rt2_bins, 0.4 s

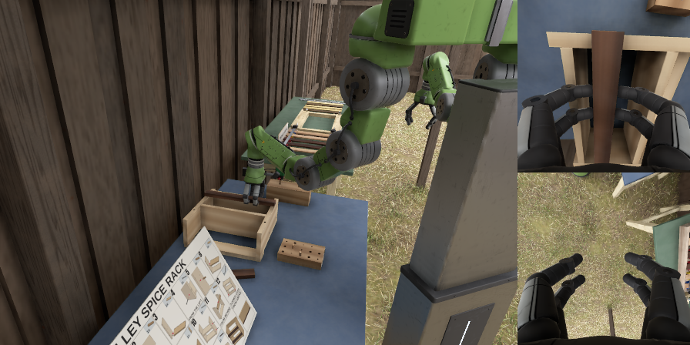R 576 -447 344, 6 -1 -100, 80 59 4, 60, tips 19 -38 146, 18 38 147, -18 38 146, -18 -38 147. L 514 325 107, -6 5 -100, -84 54 7, 28, tips 18 23 130, 18 -21 130, -18 -21 130, -18 23 130. Base. Camera -579 695 790, 85 -30 -43, -32 -95 3

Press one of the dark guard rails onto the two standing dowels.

0 128 128 128 128 128 128 134 128 128 128 128 128 128 128 128 128 128 128 128 128 129 135 128 128 128 174 129 132 129 128 122 129 128 122 128 128 133 128 128 128 128
